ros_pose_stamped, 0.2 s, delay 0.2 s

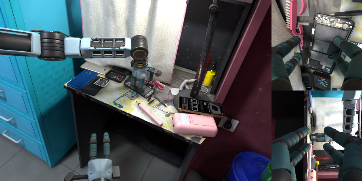R 432 24 47, 17 99 0, -1 0 100, 25, tips 19 -21 131, 19 21 131, -19 21 131, -19 -21 131. L 680 309 36, 28 24 -93, -71 -60 -37, 59, tips 19 38 131, 19 -37 131, -19 -37 131, -19 40 131. Camera 371 -366 560, 30 73 -61, 95 -31 10
right_pose: {position: {x: 0.4324, y: 0.0240, z: 0.0469}, orientation: {x: 0.059, y: 0.703, z: 0.706, w: 0.062}}
right_gripper: {position: 0.0251}
right_thumb: {thumb_x: 0.0186, thumb_y: -0.0206, thumb_z: 0.1308}
right_index: {index_x: 0.0186, index_y: 0.0207, index_z: 0.1311}
right_middle: {middle_x: -0.0186, middle_y: 0.0207, middle_z: 0.1311}
right_ring: {ring_x: -0.0186, ring_y: -0.0206, ring_z: 0.1311}
left_pose: {position: {x: 0.6798, y: 0.3086, z: 0.0359}, orientation: {x: -0.890, y: 0.414, z: -0.078, w: 0.174}}
left_gripper: {position: 0.0586}
left_thumb: {thumb_x: 0.0186, thumb_y: 0.0376, thumb_z: 0.1313}
left_index: {index_x: 0.0186, index_y: -0.0372, index_z: 0.1309}
left_middle: {middle_x: -0.0186, middle_y: -0.0373, middle_z: 0.1309}
left_ring: {ring_x: -0.0186, ring_y: 0.0397, ring_z: 0.1315}

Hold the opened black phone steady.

right_pose: {position: {x: 0.4325, y: 0.0242, z: 0.0469}, orientation: {x: 0.059, y: 0.703, z: 0.706, w: 0.062}}
right_thumb: {thumb_x: 0.0186, thumb_y: -0.0208, thumb_z: 0.1309}
right_index: {index_x: 0.0186, index_y: 0.0205, index_z: 0.1312}
right_middle: {middle_x: -0.0186, middle_y: 0.0205, middle_z: 0.1312}
right_ring: {ring_x: -0.0186, ring_y: -0.0204, ring_z: 0.1312}
left_pose: {position: {x: 0.6778, y: 0.3079, z: 0.0359}, orientation: {x: -0.894, y: 0.404, z: -0.078, w: 0.178}}
left_thumb: {thumb_x: 0.0186, thumb_y: 0.0378, thumb_z: 0.1313}
left_ring: {ring_x: -0.0186, ring_y: 0.0395, ring_z: 0.1304}
